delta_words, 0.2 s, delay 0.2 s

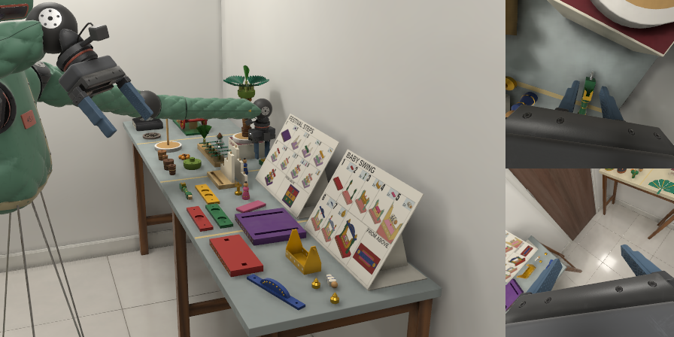R -220 274 1029, 63 73 -25, -37 0 -93, 110. L 38 825 2503, 0 100 0, 87 0 49, 38. Base. Camera 867, 0 33 94, 100 0 0

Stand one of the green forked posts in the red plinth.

R right 0 tipaway 0 L right 1 down 27 tipaway 0 B500500500
